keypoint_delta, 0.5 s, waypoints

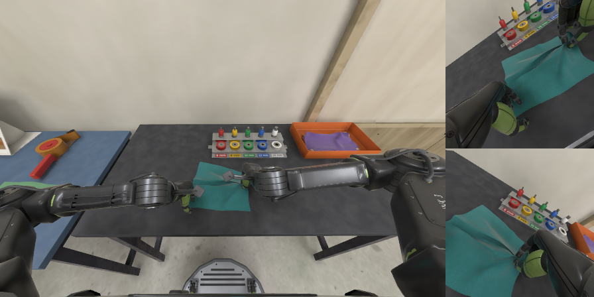R 78 500 294, -15 99 0, 5 0 100, 0, tips 15 40 123, 16 56 124, 7 45 62, -10 43 56, -22 42 51. L -114 526 226, 14 97 -21, -7 -21 -98, 18, tips 15 -25 124, 15 -71 126, 6 -44 74, -10 -41 66, -22 -39 59. Base. Head 0 46. Camera 1396, 0 72 69, 100 0 0

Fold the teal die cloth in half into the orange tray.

R500500500500500495500500504t500506498i501495499m500500501r500500500l500500500 L500502489500501503499499494t499500500i501504499m499500500r500501499l500500500 B500500500
